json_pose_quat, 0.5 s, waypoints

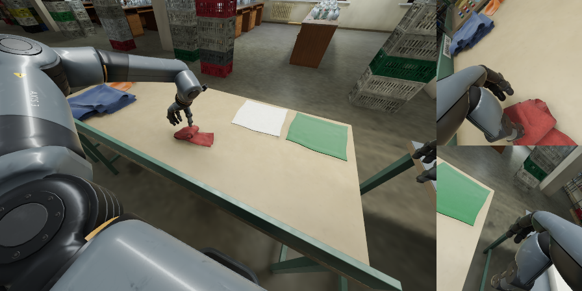R 529 -365 1000, 0 0 -100, 94 -33 0, 70, tips 17 4 123, 27 90 125, 6 90 124, -16 90 121. L 553 401 877, 0 -10 -99, -15 -98 10, 54, tips 17 -12 124, 27 -82 125, 6 -82 125, -16 -82 121. Base. Head 24 48. Camera 122 32 1314, 61 27 -74, 41 -91 0
{"right": {"position": [0.529, -0.365, 1.000], "rotation": [0.001, -0.816, -0.578, 0.001], "gripper": 0.070, "thumb": [0.017, 0.004, 0.123], "index": [0.027, 0.090, 0.125], "middle": [0.006, 0.090, 0.124], "ring": [-0.016, 0.090, 0.121]}, "left": {"position": [0.553, 0.401, 0.877], "rotation": [0.052, 0.996, -0.075, 0.002], "gripper": 0.054, "thumb": [0.017, -0.012, 0.124], "index": [0.027, -0.082, 0.125], "middle": [0.006, -0.082, 0.125], "ring": [-0.016, -0.082, 0.121]}, "base": [0.000, 0.000, 0.000], "head": [0.420, 0.838]}

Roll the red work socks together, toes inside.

{"right": {"position": [0.528, -0.365, 1.000], "rotation": [0.003, -0.815, -0.580, 0.001], "index": [0.027, 0.090, 0.124], "ring": [-0.016, 0.091, 0.121]}, "left": {"position": [0.553, 0.414, 0.847], "rotation": [0.156, 0.985, -0.074, -0.008], "index": [0.026, -0.082, 0.125], "middle": [0.006, -0.083, 0.125], "ring": [-0.015, -0.082, 0.121]}, "base": [0.000, 0.000, -0.001], "head": [0.422, 0.838]}
